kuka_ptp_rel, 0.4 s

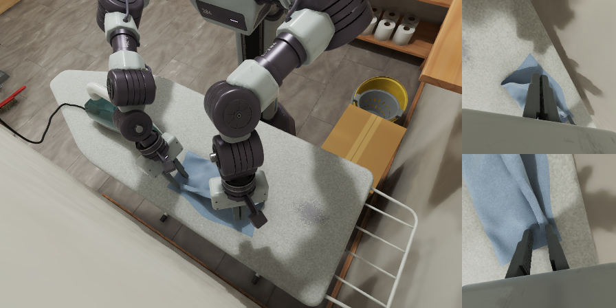R joints 101 -16 -118 43 -51 35 -102, 619 173 884, 7 37 -93, 100 -8 4, 25. L joints -56 146 40 75 -60 22 -8, 636 377 951, 23 8 -97, 67 -74 10, 2. Torso joints 633. Camera 755 497 1567, -35 -32 -88, -53 84 -9

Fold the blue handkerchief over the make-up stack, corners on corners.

R: PTP_REL {A1 -0.09, A2 -0.64, A3 -1.04, A4 -1.98, A5 0.29, A6 1.86, A7 -0.44}
R: GRIP(34.5)
L: PTP_REL {A1 -0.31, A2 0.20, A3 -0.54, A4 -1.57, A5 0.28, A6 0.80, A7 -1.05}
L: GRIP(5.5)
